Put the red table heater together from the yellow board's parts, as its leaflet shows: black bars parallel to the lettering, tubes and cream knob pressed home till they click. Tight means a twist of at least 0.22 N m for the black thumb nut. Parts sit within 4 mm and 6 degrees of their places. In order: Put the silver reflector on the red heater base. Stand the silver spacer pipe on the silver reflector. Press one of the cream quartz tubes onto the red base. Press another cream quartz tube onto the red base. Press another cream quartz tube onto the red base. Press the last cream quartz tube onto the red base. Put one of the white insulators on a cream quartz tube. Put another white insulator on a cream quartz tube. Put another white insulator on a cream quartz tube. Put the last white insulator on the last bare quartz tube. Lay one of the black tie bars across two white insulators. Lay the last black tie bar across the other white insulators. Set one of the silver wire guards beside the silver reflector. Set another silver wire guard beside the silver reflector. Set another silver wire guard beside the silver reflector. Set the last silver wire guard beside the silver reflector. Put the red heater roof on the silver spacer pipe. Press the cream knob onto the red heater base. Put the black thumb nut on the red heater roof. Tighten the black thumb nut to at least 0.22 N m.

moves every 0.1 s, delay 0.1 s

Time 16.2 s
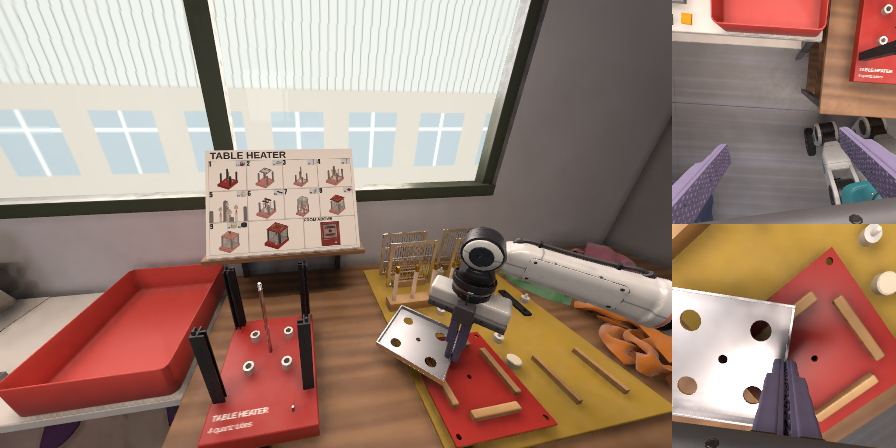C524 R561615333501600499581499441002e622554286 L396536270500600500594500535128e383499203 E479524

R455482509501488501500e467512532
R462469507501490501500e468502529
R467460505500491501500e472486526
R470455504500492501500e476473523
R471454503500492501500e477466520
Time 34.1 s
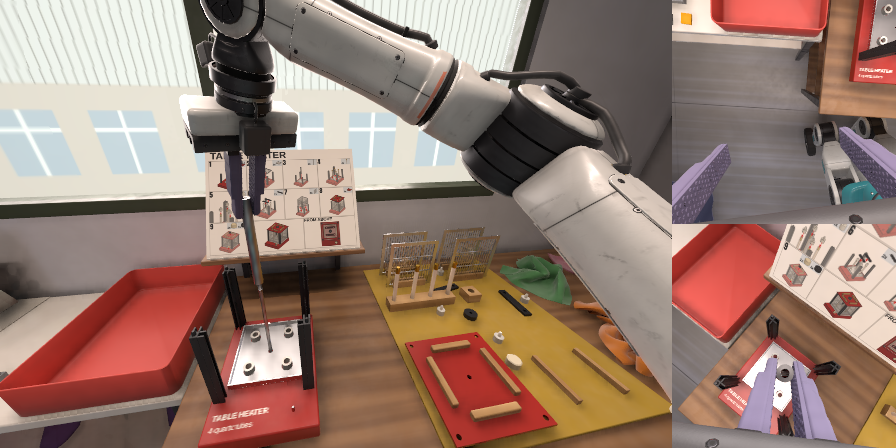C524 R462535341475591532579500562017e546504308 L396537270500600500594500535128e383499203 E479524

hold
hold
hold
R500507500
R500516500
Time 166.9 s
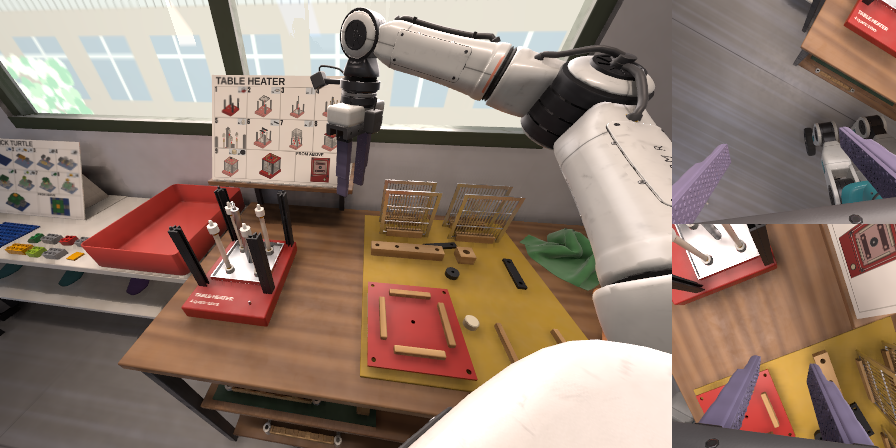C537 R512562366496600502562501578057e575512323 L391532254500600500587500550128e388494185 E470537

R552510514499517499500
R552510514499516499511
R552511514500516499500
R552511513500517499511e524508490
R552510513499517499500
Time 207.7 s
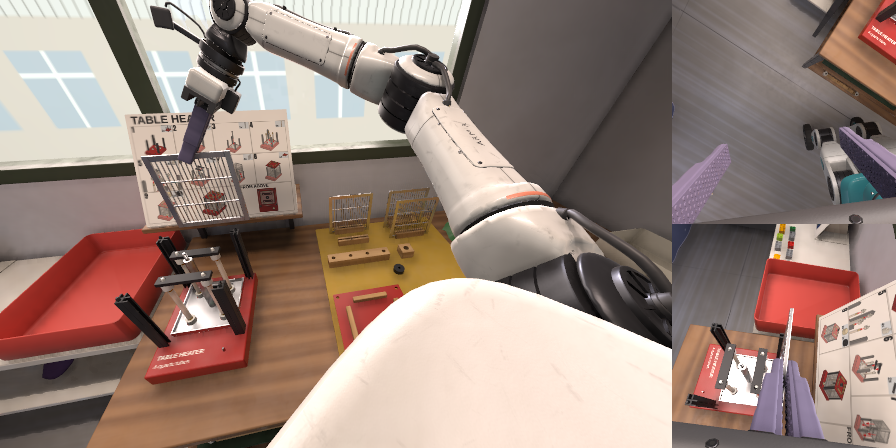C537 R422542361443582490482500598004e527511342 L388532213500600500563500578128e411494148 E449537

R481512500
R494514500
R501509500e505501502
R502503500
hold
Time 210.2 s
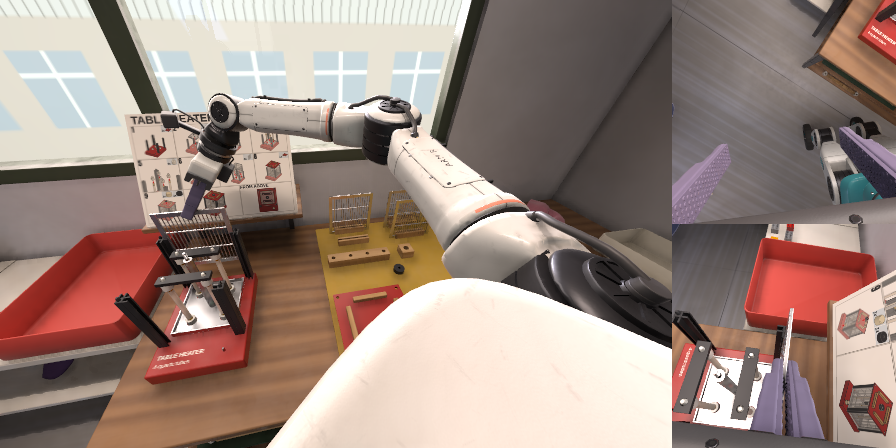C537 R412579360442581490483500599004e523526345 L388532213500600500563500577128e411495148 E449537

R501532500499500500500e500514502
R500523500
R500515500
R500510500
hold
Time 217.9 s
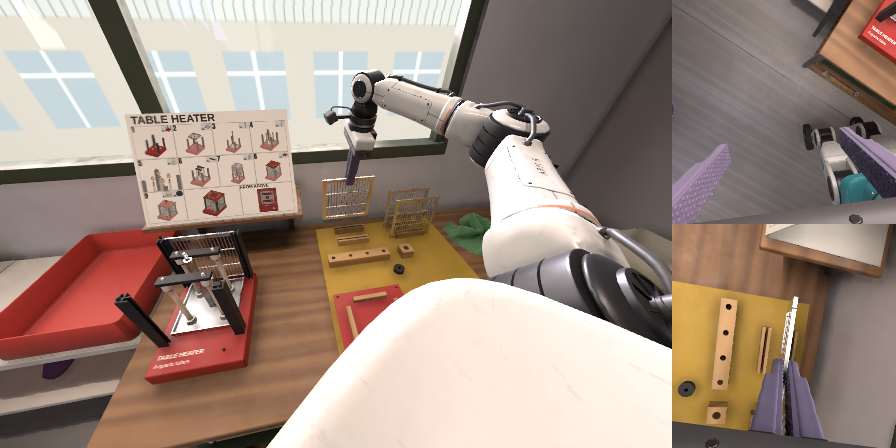C537 R510577407488597519482479596004e571528343 L388532213500600500563500578128e411494148 E449537

R482461466e494483499
R481463465498500500500e493484499
R479468464498500499500
R476475462497500499500
R473483460497500500500
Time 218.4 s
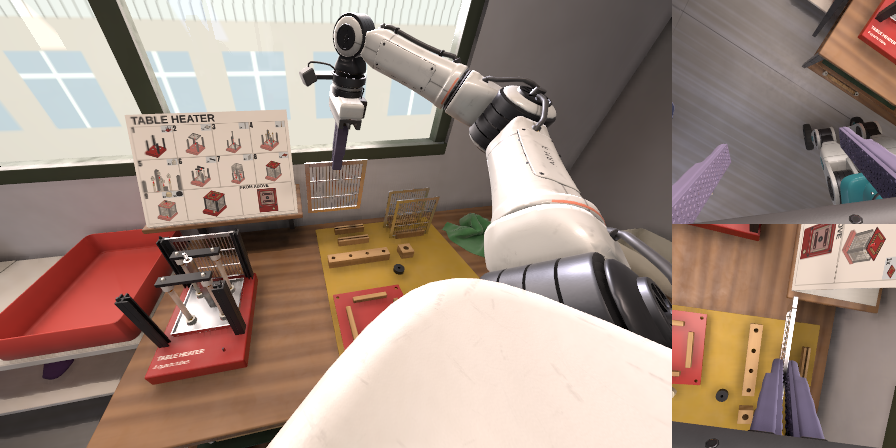C537 R500557389488598516482482597004e567520342 L388532213500600500563500577128e411495148 E449537

R470489458497500500500
R468493457e483486500
R467494458497500500500e481484499
R466493459497500500500e477485499
R464494461497500500500e472485499
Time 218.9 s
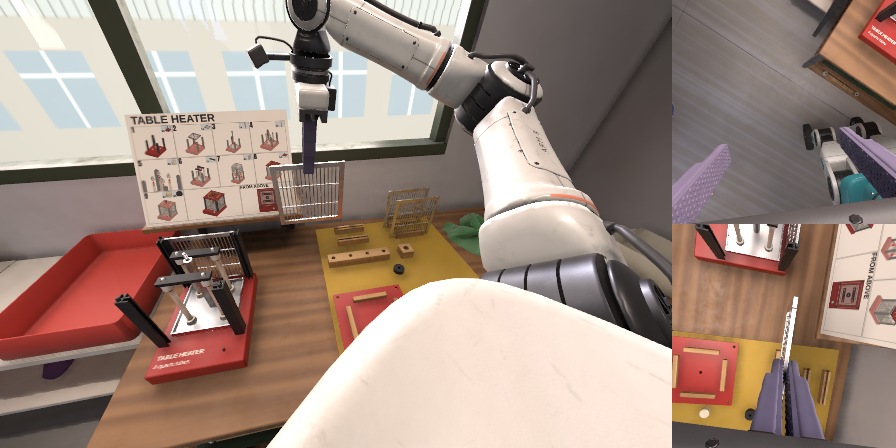C537 R483551366489599511483487598004e559513342 L388532213500600500563500577128e411495148 E449537

R462494462497499500500e470484497
R462494462497499500500
R461494464498500500500
R460494466498500500500
R459494466497500500500e460486489
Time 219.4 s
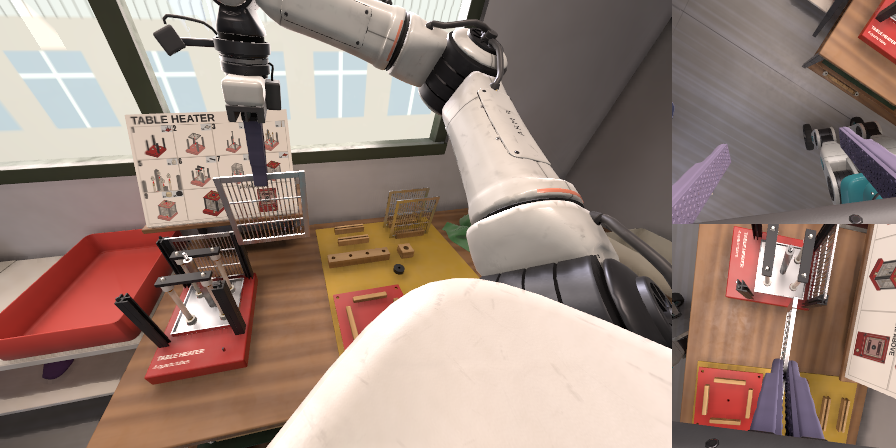C537 R463548346490599506482492598004e541505341 L388532213500600500563500577128e411495148 E449537

R458494466e460487486
R457494468498500500500e458490483
R456494469498500500500e457493481
R456494471498500500500e456495478
R456495473498500500500e457497475
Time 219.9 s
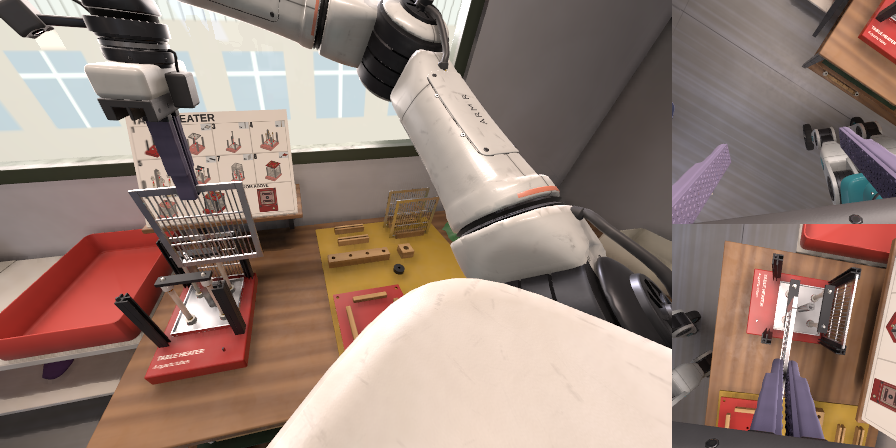C537 R440545328492600502482497598004e517499332 L388532213500600500563500578128e411494148 E449537

R461499477498500501500e463501477
R469506481e472504482
R483512490499500501500e487505493
R495514497
R501510501
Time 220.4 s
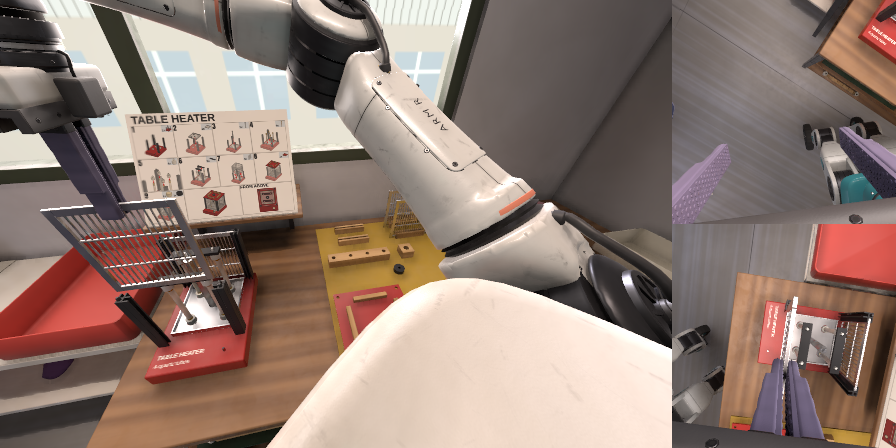C537 R422547316492600499482500598004e500499322 L388532213500600500563500578128e411494148 E449537

hold
hold
hold
R499502500
R499505500
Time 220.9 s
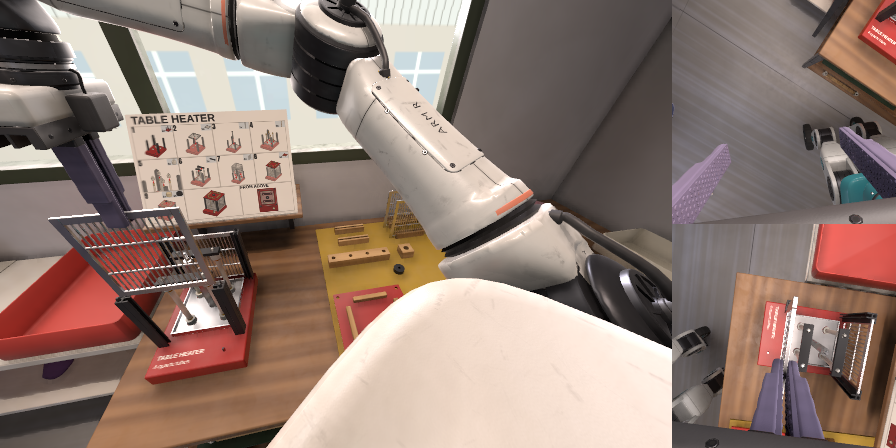C537 R422549317491600498482500598004e500500323 L388532213500600500563500577128e411495148 E449537

R499507500500501500500
R499507500
R500506500
R500505500
hold
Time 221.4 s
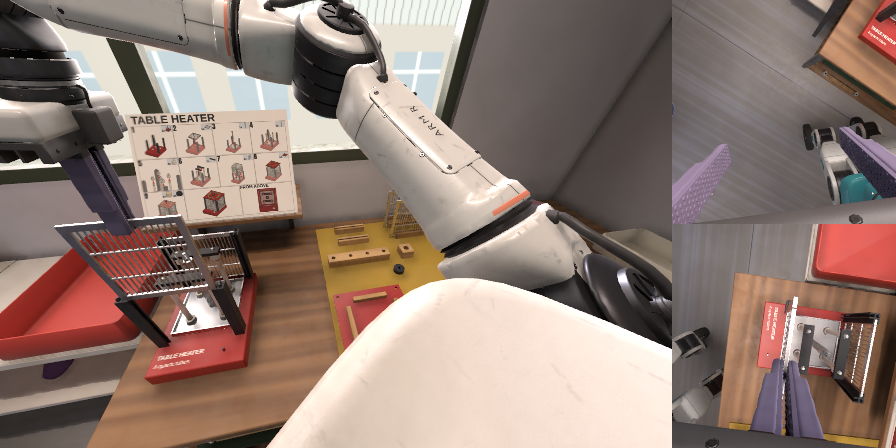C537 R421553316491600498483500599004e500502324 L388532213500600500563500577128e411495148 E449537

hold
hold
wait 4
R500506499
R500514499
R500523500
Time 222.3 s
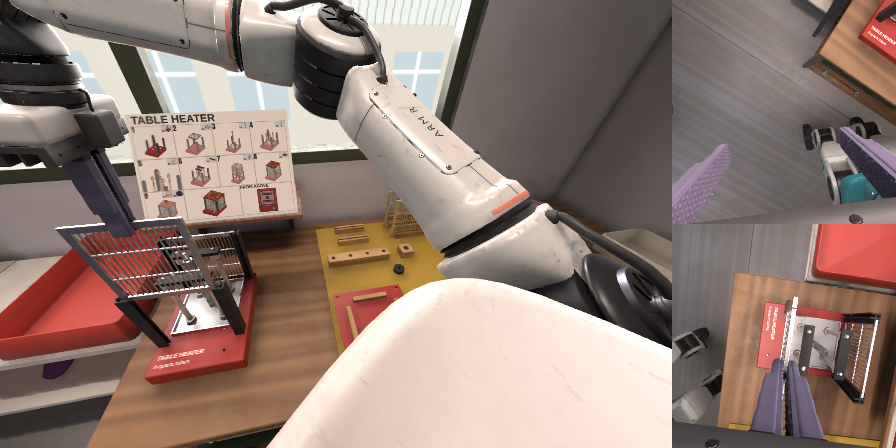C537 R421554316491600498483500599004e500503325 L388532213500600500563500577128e411495148 E449537

R500530501
R500535500e502511508
R500537500
R500538500
R500539500
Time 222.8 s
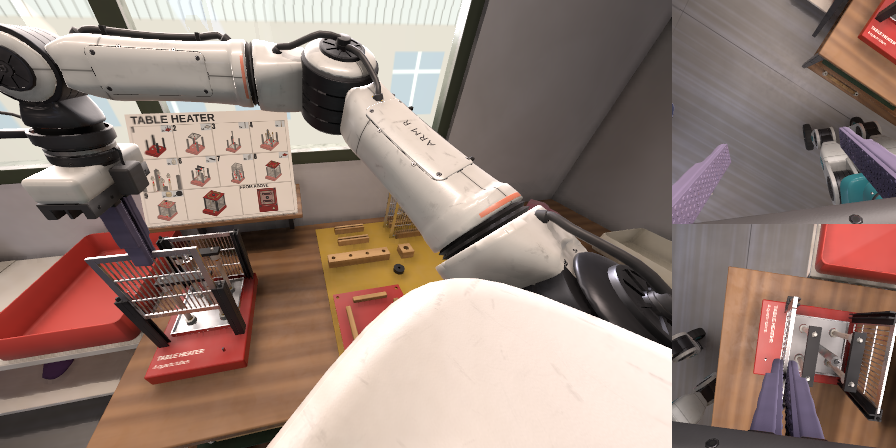C537 R421571316491600498483500599004e501509329 L388532213500600500563500578128e411495148 E449537

R500538500
R501537500e498514505
R501531500e498510503
R501523500
R500515500
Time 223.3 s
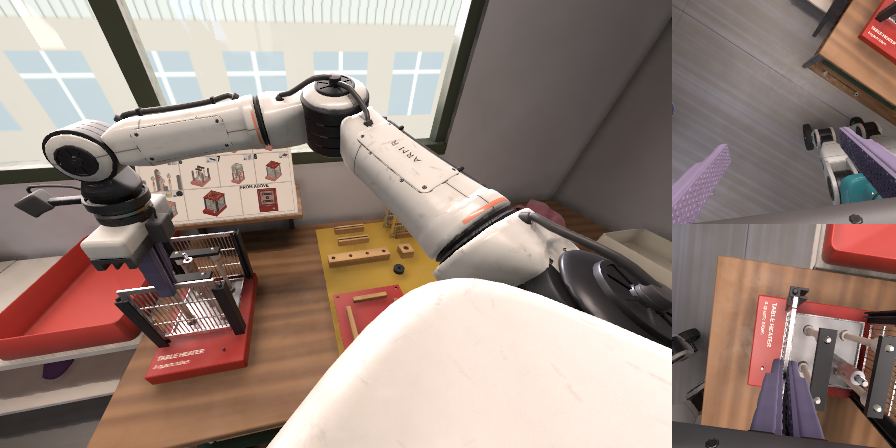C537 R421592316491600498483500599004e500517333 L388532213500600500563500577128e411495148 E449537

R500510500
R500505500
hold
hold
R500500500501500500510
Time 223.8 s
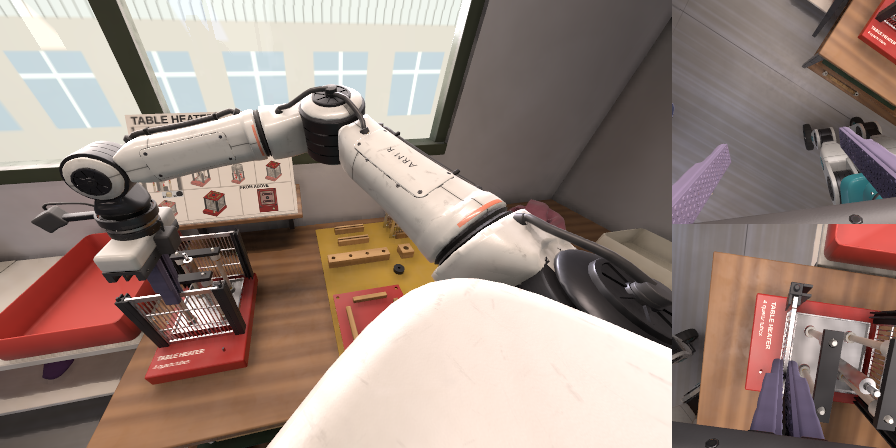C537 R421596316491600498483500599004e500520333 L388532213500600500563500577128e411495148 E449537

R500499500
hold
hold
R500499500
hold
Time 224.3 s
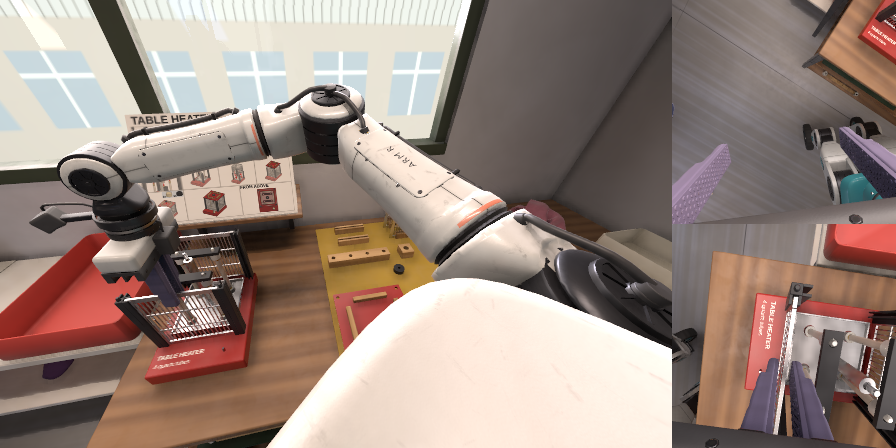C537 R421596316491600499483499599014e500519333 L388532213500600500563500577128e411495148 E449537

hold
hold
R500498500
R501494500
R503481503500502500500
R508470506501505500500
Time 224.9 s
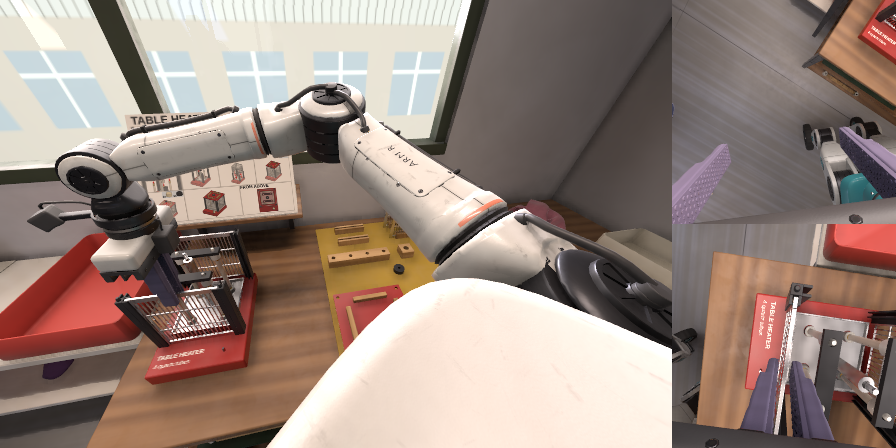C537 R421595316491600499483499599014e500519333 L388532213500600500563500577128e411495148 E449537

R517476513503510501500e519482505
R525488520504515501500e525483508
R529495524504518501500
R529496524505518501500
R529497524505518500500
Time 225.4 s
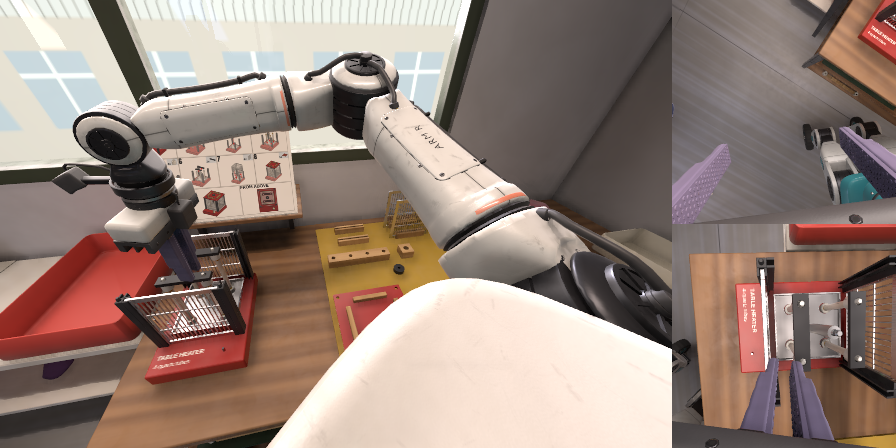C537 R431585325490599507505494600014e511511336 L388532213500600500563500577128e411495148 E449537

R530498523505518500500
R530499523505518500500
R530500524505518500500e523494504
R530501524505518500500e523494503
R530501523505518501503
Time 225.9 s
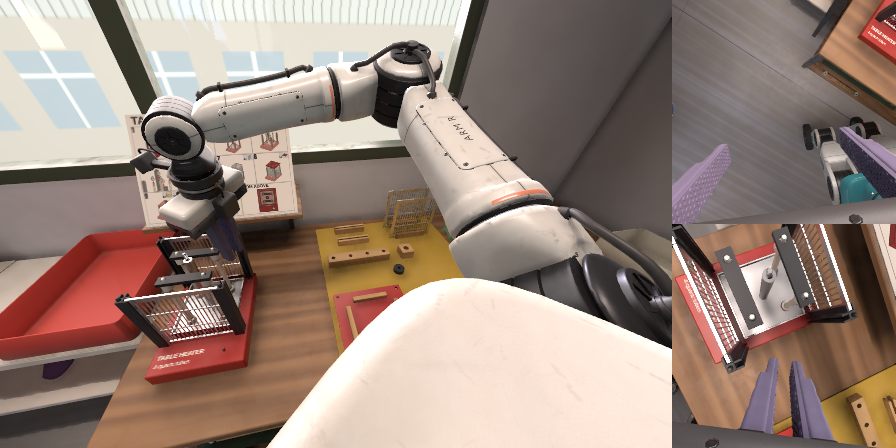C537 R448584337493598519538485591014e525508340 L388532213500600500563500577128e411495148 E449537

R530502523505519501500
R530502524505518500500
R530502523505518500500
R530502523505518500500e519499501
R531501523505518501500e520503502
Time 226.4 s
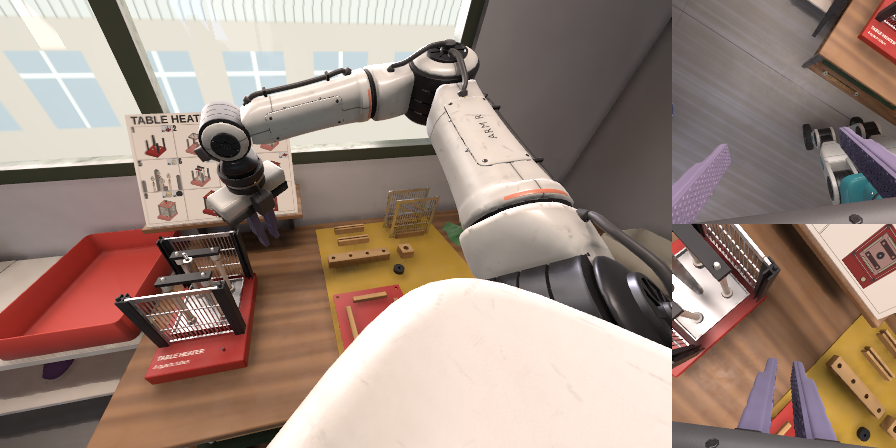C537 R464585350500595530567478571017e538508342 L388532213500600500563500577128e411495148 E449537

R531501523505518501500e521512505
R531502523505518500500e519513505
R530502523505518500503e517510503
R531502522505518501500e517505500
R531502522505518501500e517506500
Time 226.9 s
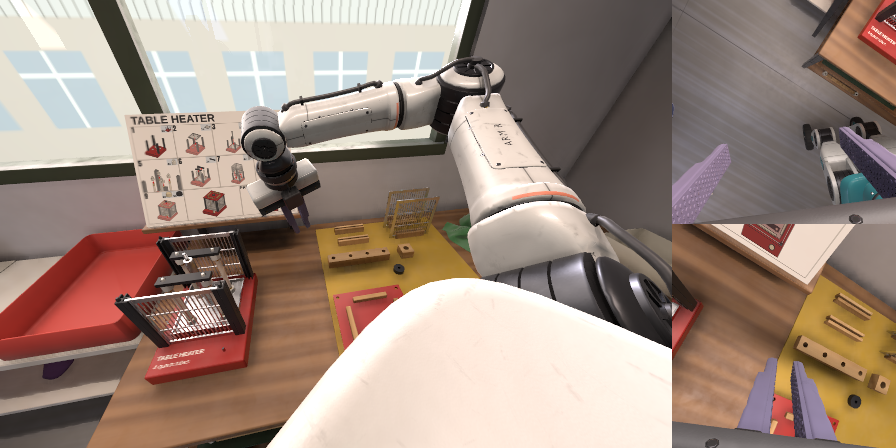C537 R481586363509593537587474542017e549513344 L388532213500600500563500577128e411495148 E449537

R531501522505518500500e516506500
R531502522505519500500e515507500
R530501522505518501500e516514501
R531501522505518501500e517515501
R532502522505518500500
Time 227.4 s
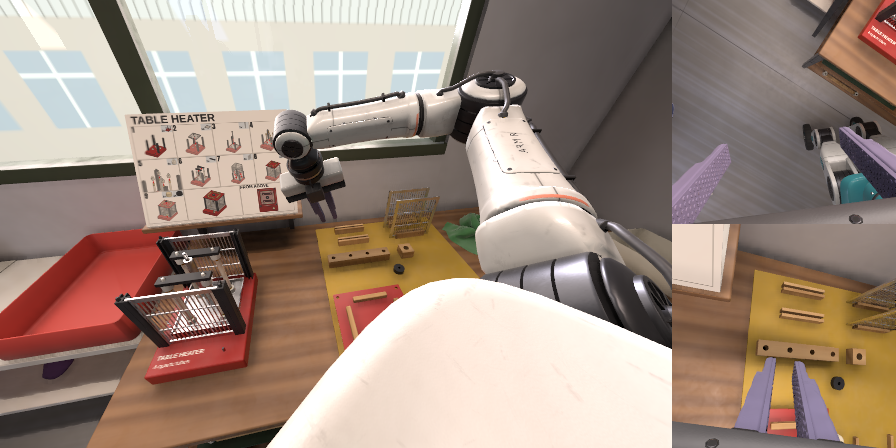C537 R498587375521589540596474507020e558518344 L388532213500600500563500578128e411495148 E449537

R531502522505518500503
R531502521505518500500
R531502521505518501504
R531502521506518501500
R531501521506518500500
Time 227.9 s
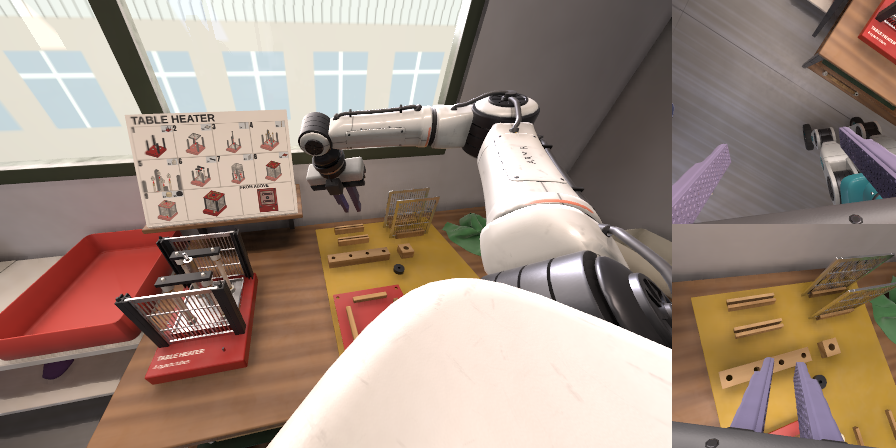C537 R515588387533586538593477472024e566523344 L388532213500600500563500577128e411495148 E449537

R530501521505518500500
R530501521505518501500
R531502521505518501500
R531502520505518501503
R530501520506518501500
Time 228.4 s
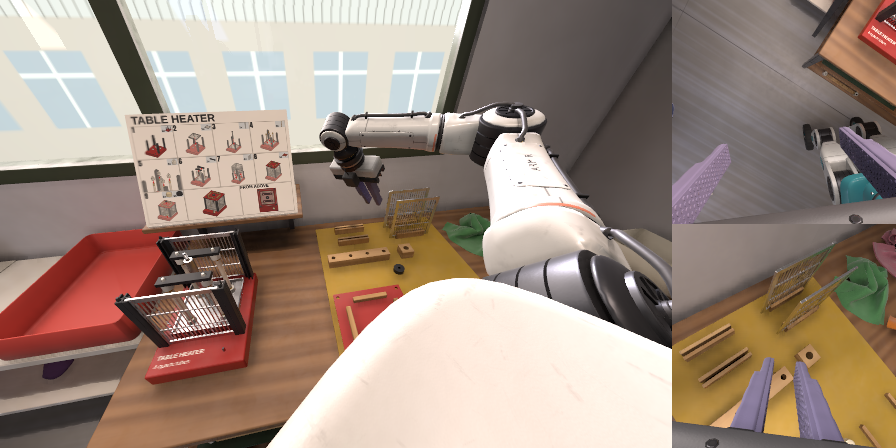C537 R532589398544584532578482440024e569527343 L388532213500600500563500577128e411495148 E449537

R530502520506518500500
R530502520505518500500
R530502521505517501500
R530502520506517501500
R530502520506518501500
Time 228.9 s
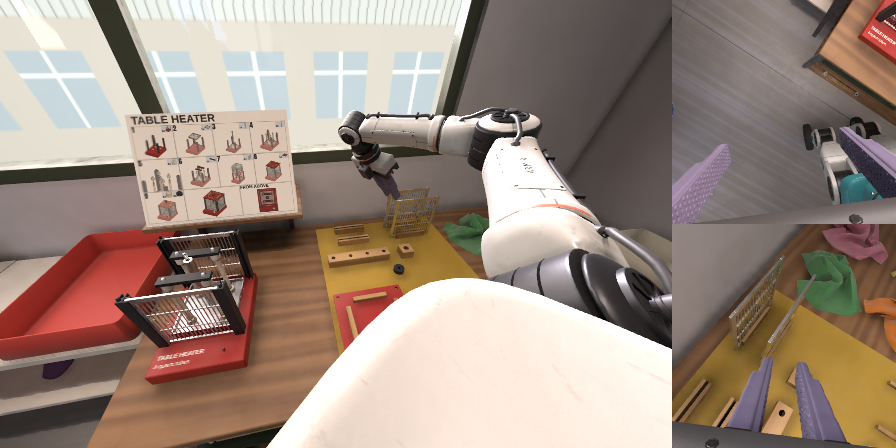C537 R549590409553582523552490416027e569529344 L388532213500600500563500577128e411495148 E449537

R529501520505518501500
R527501520505517500503
R522501516505514500500
R516501511503509500500
R508501506502504500500
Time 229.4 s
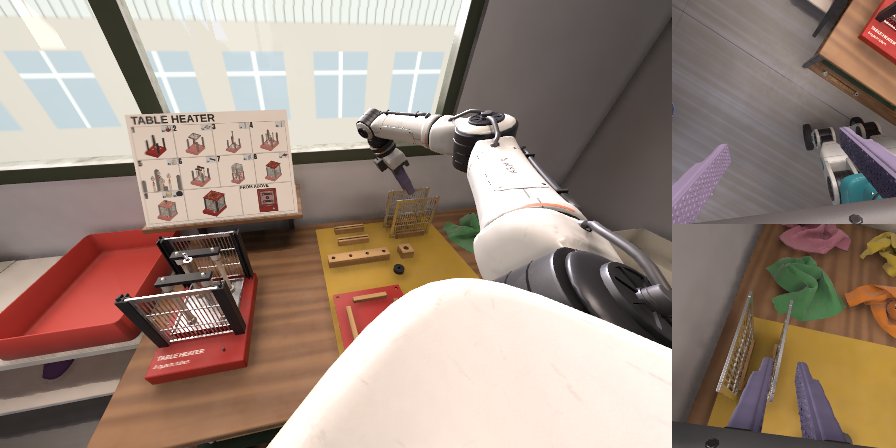C537 R564591419558581512522498403030e562530346 L388532213500600500563500577128e411495148 E449537

R502500502
hold
R500500500
hold
hold
hold
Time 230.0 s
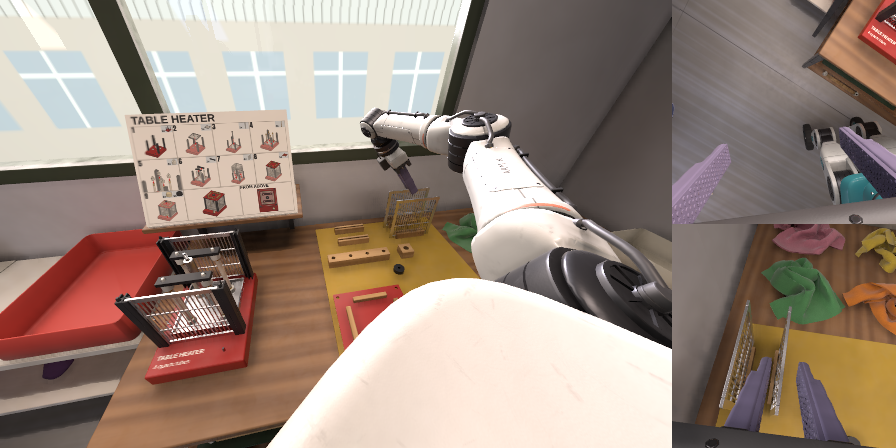C537 R566591421558581511519500402030e561530346 L388532213500600500563500578128e411495148 E449537

hold
R500500501
hold
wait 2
R500509499500500500495
R500518499500500500492
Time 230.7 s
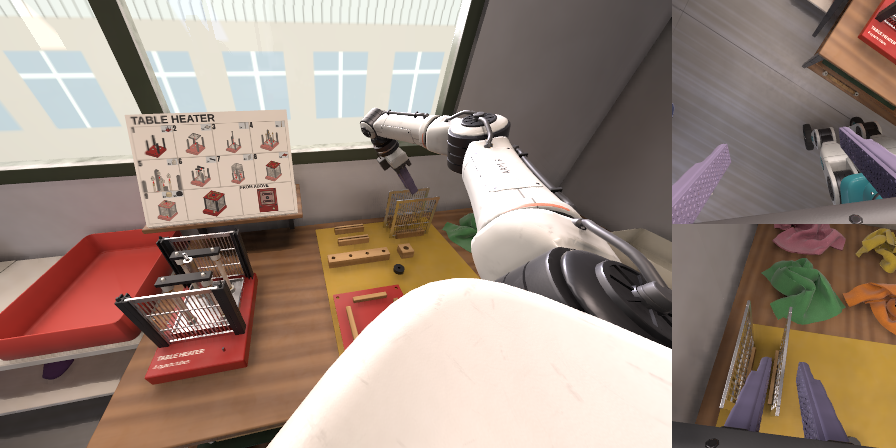C537 R566592421558581511519500402030e561530346 L388532213500600500563500577128e411495148 E449537

R500523500
R499524500
R499520500500500501500
R500514500
R500508500
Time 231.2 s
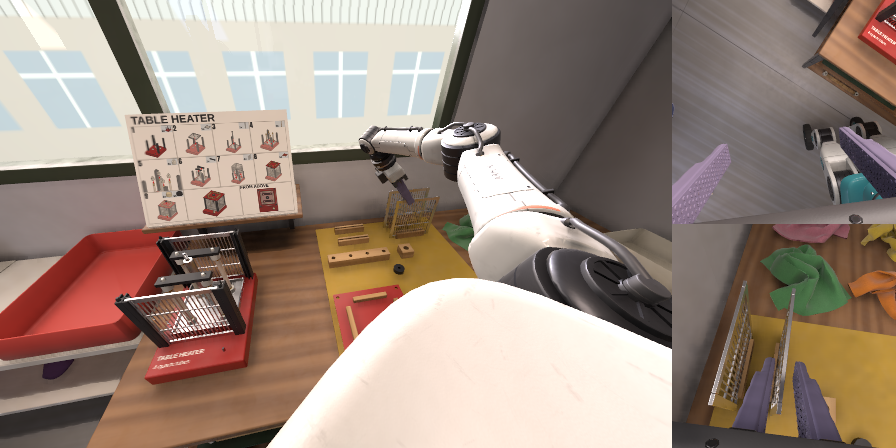C537 R566603421558581511519500402022e560534347 L388532213500600500563500577128e411495148 E449537

hold
hold
R500499500500500500478
hold
R500500500
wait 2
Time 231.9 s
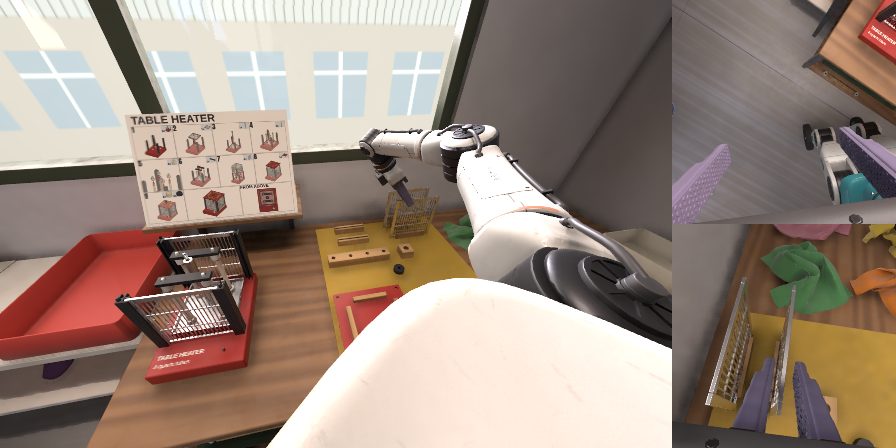C537 R566604421558581511519500402018e560535347 L388532213500600500563500577128e411495148 E449537

hold
hold
hold
R500492499
R499482499
R497471497
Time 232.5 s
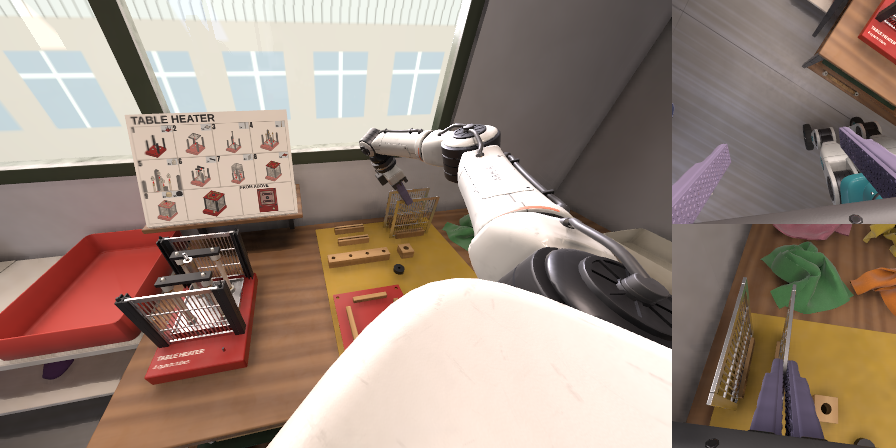C537 R566603421558581512519501402004e560535347 L388532213500600500563500577128e411495148 E449537

R492465494500498499500
R477468487500493500500
R463475480500490500500e509490497
R457479476500489499500e504488497
R456480476499489499500e499489498
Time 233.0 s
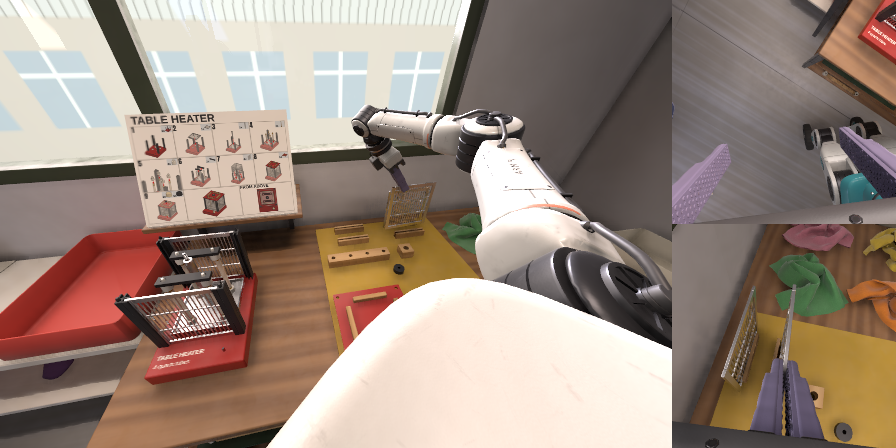C537 R556588415556581517528501404004e565529345 L388532213500600500563500577128e410495148 E449537

R456480476499489500500
R455480476499489500500
R455480475500488500500
R455479475500488500500
R456479475499489500500
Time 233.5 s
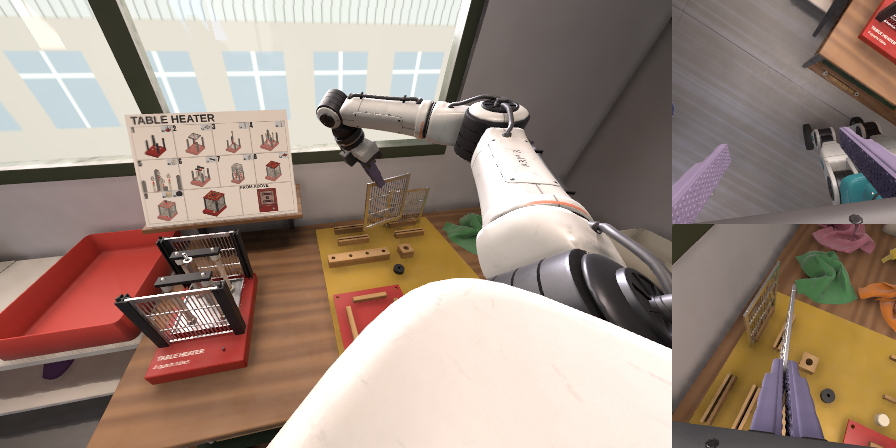C537 R532577402551581529548500412004e563525345 L388532213500600500563500577128e411495148 E449537

R455480476499488500500e478484501
R455480476500488500500e478481499
R456480476500488500500e476477497
R456480475500488500500e474473494
R455479475500489500500e472474492
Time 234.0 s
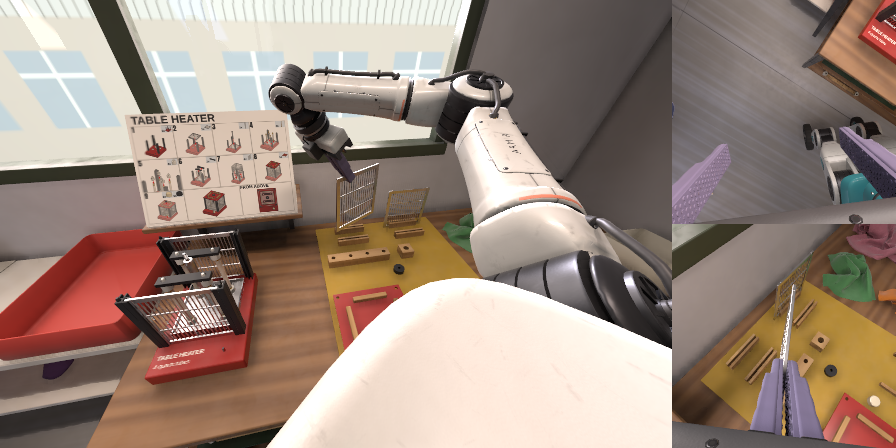C537 R508566389544581539567500426004e552516345 L388532213500600500563500577128e411495148 E449537

R456479475500489500500e471478491
R456479476500488500500e472477489
R456480476500488500500e471476486
R455479476500488500500e470480486
R455480475500488500500e470481483
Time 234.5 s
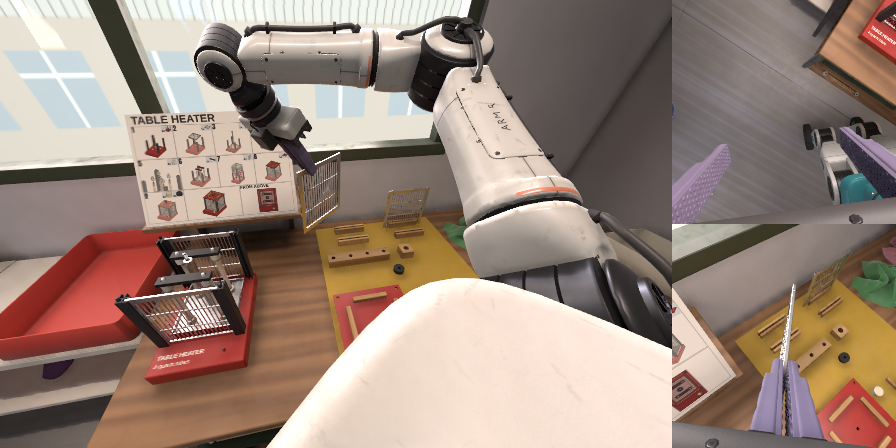C537 R484554375534581548581500442004e536502339 L388532213500600500563500577128e411495148 E449537

R455481475500488500500e470480480
R455484475501488501500e470485481
R453488474501488501500e470491482
R453493474500487500500e468495483
R452496473500487500500e468498482
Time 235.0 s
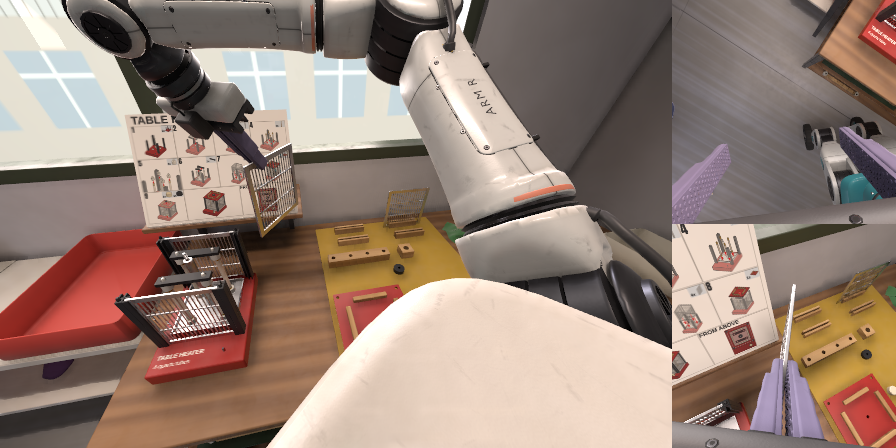C537 R459545362523581554592500462004e519494329 L388532213500600500563500578128e411494148 E449537

R452497473501487500500e468500481
R451497472501487500500e468502479
R451497472500487501500e468503478
R452496473500487501500e469504476
R452497473501487501500e469506474
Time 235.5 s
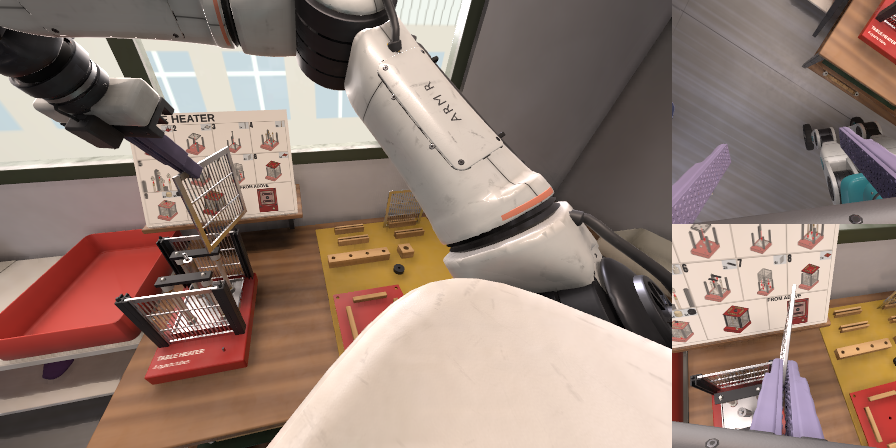C537 R432543347509581558599500485004e500494318 L388532213500600500563500577128e411495148 E449537

R452497472501487500500e469508471
R452497472501487500500e469511468
R452497473500487501500e470513465
R458501476500489501500e474517468
R467506481501491501500
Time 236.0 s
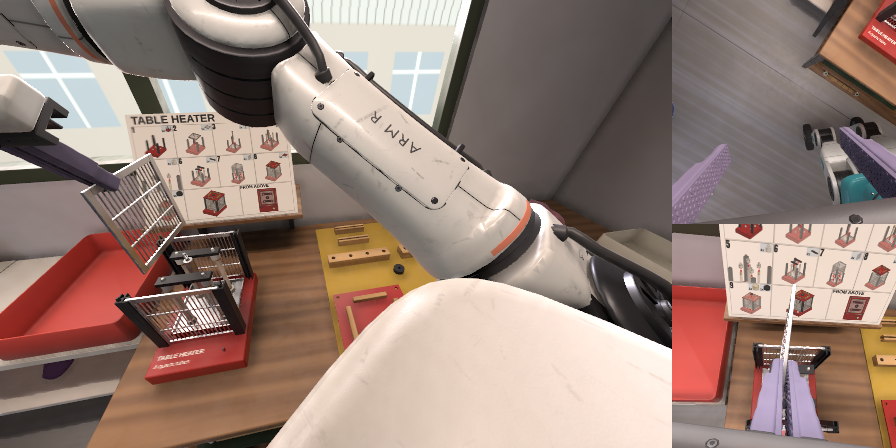C537 R406542332495581558600499509004e483500301 L388532213500600500563500578128e411495148 E449537

R481513490
R493515497
R500510501
R501503501500499500500
hold
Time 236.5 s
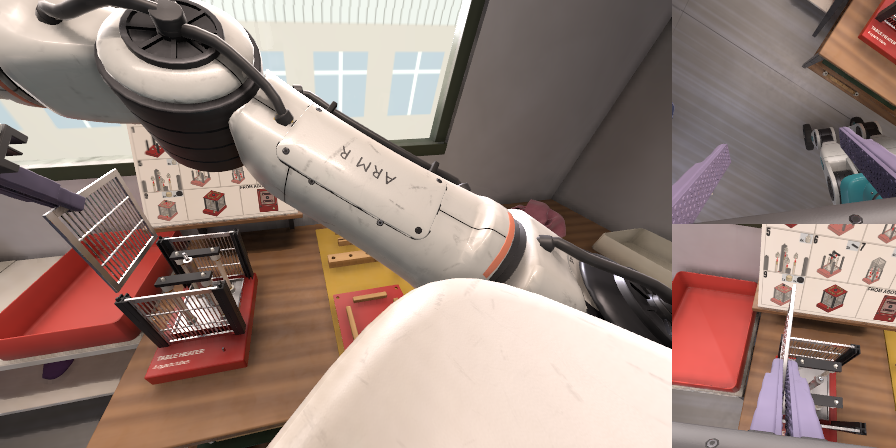C537 R397548326490581558599500517004e477505296 L388532213500600500563500577128e411495148 E449537

hold
hold
hold
R500503500
R500506500501501500500
R500507500
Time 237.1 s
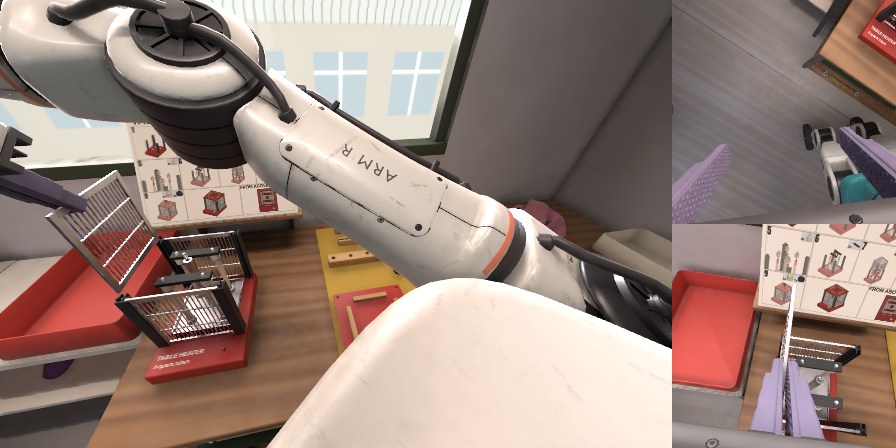C537 R397549327490581558599500517004e477506297 L388532213500600500563500577128e411495148 E449537

R500506499
R500506500
R500505500
R500503500
hold
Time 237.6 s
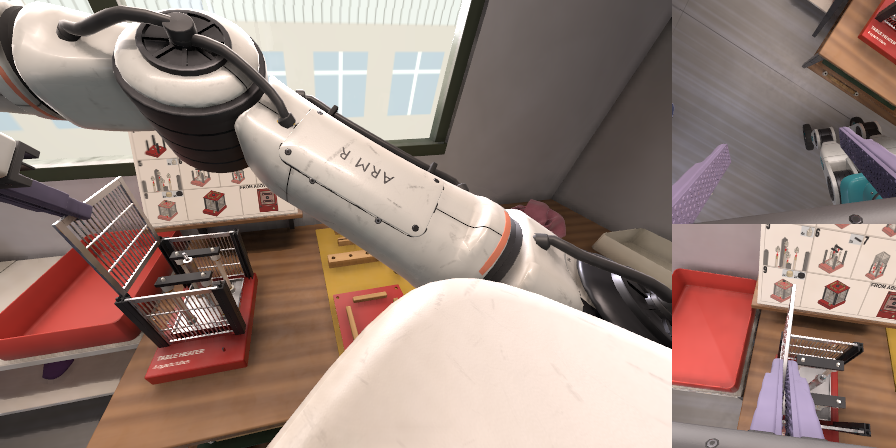C537 R397552326490581558599500517004e477507297 L388532213500600500563500577128e411495148 E449537

hold
hold
R501506500
R500514500
R500523500
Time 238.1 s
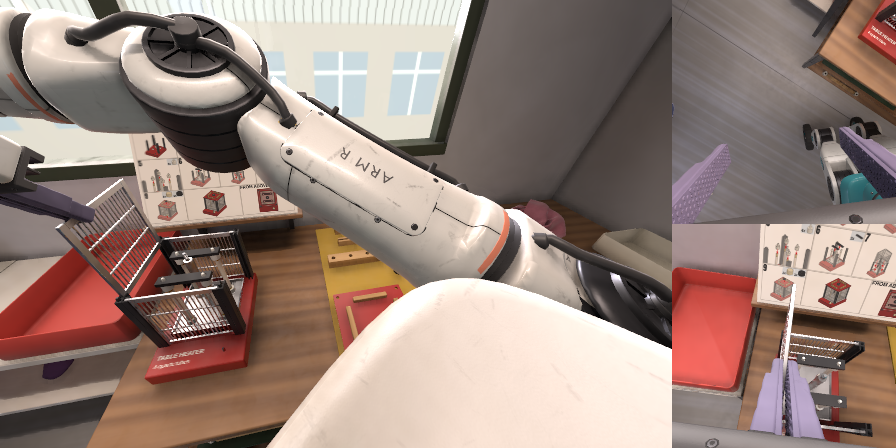C537 R397554326490581558599500517004e477507298 L388532213500600500563500577128e411495148 E449537

R500529500
R500535500
R500538500e498512507
R500539501e498512506
R500538500
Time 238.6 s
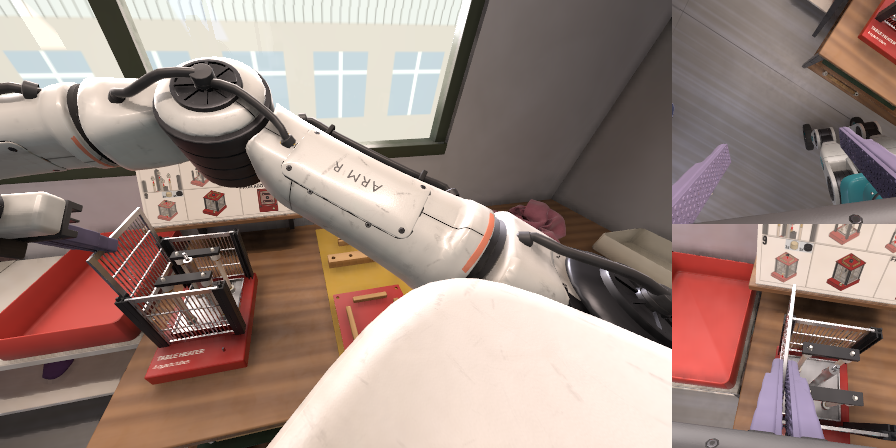C537 R397572326490581558599500517004e477513303 L388532213500600500563500577128e411495148 E449537

R500538500
R500538500
R500531500
R500524500
R500516500
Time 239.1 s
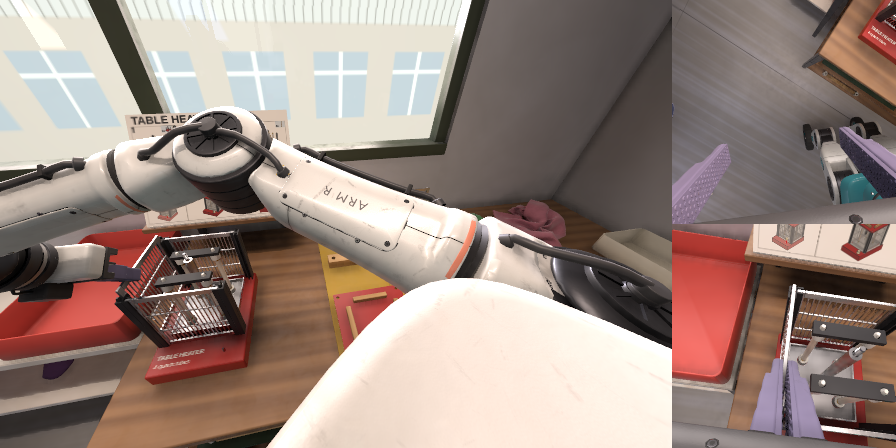C537 R397592326490581558599500517004e475522305 L388532213500600500563500577128e411495148 E449537

R500510500
hold
R500501500
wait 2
R500500500500500500510
hold
R500499500
Re500496498
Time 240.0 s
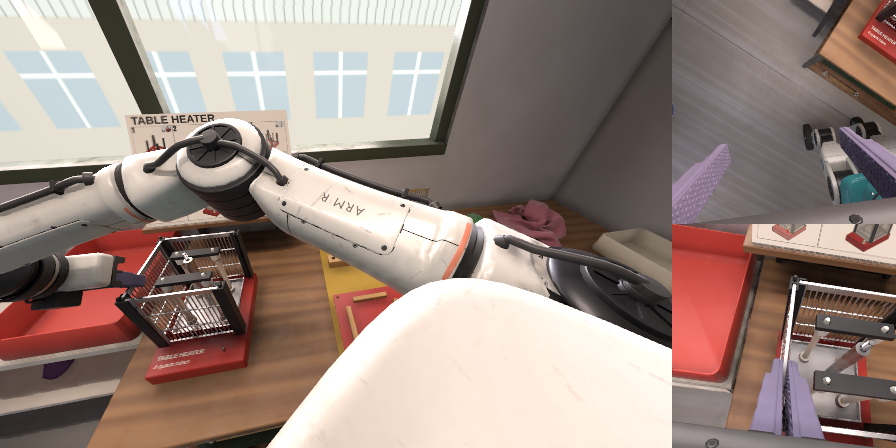C537 R397595326490581558599500517004e474525305 L388532213500600500563500577128e411495148 E449537

hold
hold
hold
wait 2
R500498500
R501494501
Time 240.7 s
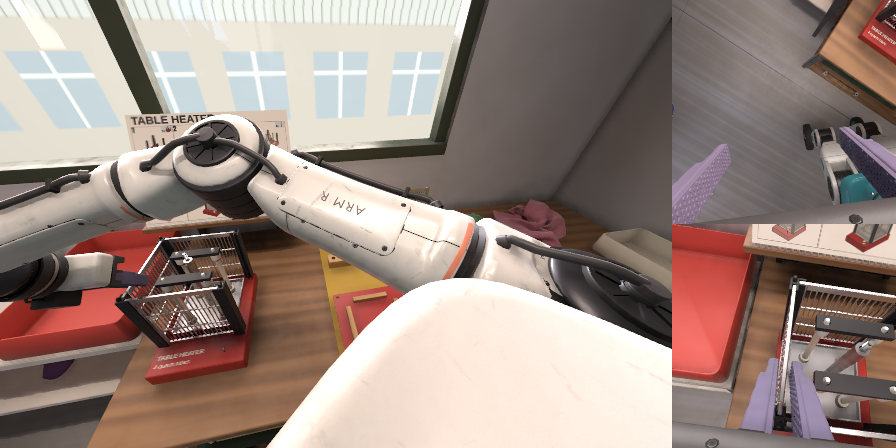C537 R396595326490581558599500517014e474524305 L388532213500600500563500577128e411495148 E449537

R505480504500501500500
R512468508500503501500
R526471517499507502500
R539481527499510502500e527478529
R545490532499512502500e531481531
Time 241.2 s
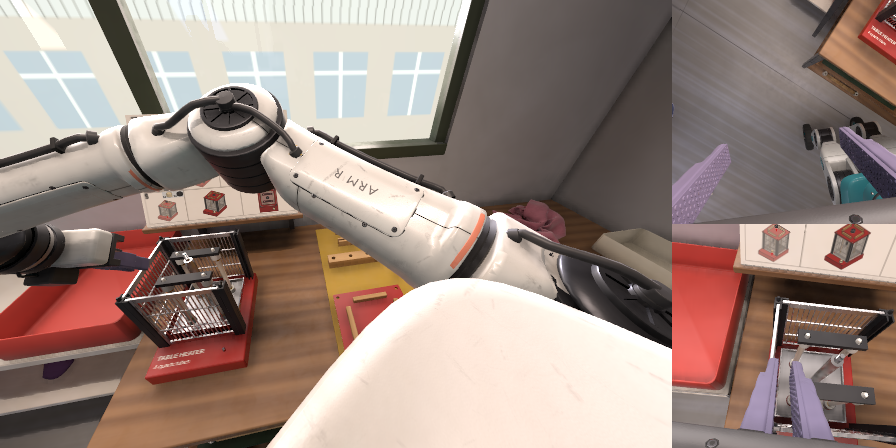C537 R402584330492581558599502512014e480516311 L388532213500600500563500577128e411495148 E449537

R546494532499513502500e532486530
R547498532499513502500e533490529
R547501532499513502503e534493527
R547503532500512502500e535495525
R547504531500512502500e535497523
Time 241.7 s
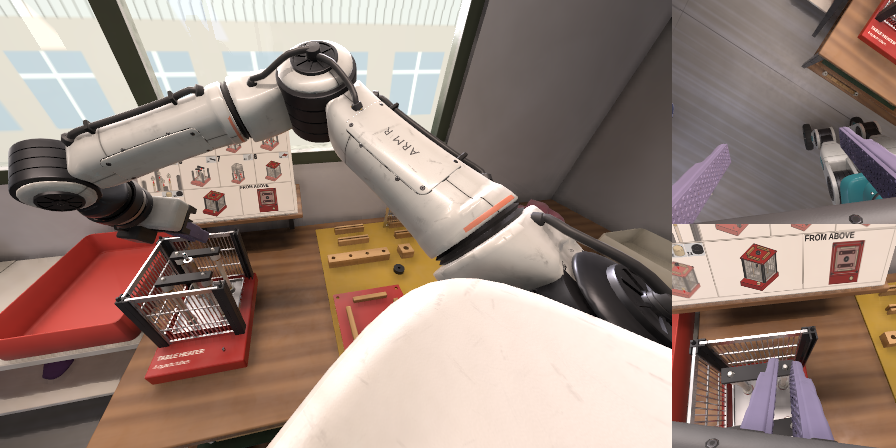C537 R427581347500581558599507489014e498509327 L388532213500600500563500577128e411495148 E449537

R546504531499513502500e536499521
R546504532499513502505e537501519
R546504532499512503500e538502517
R546504531499512503500e539503515
R547504531499513502500e537505513
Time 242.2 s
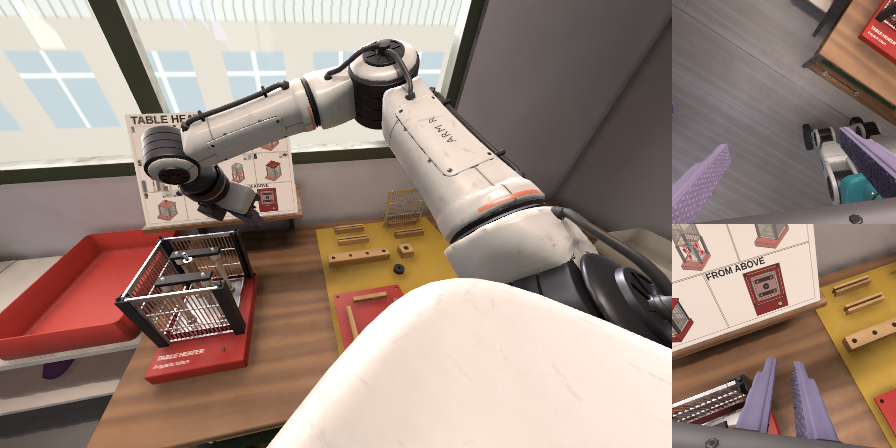C537 R453583365509582556594512467019e519508338 L388532213500600500563500578128e411495148 E449537

R546503531500513502500
R546504531500512502500e539515512
R546504531499512502503e540518510
R547504531499512502500e537514506
R546503531500512503504
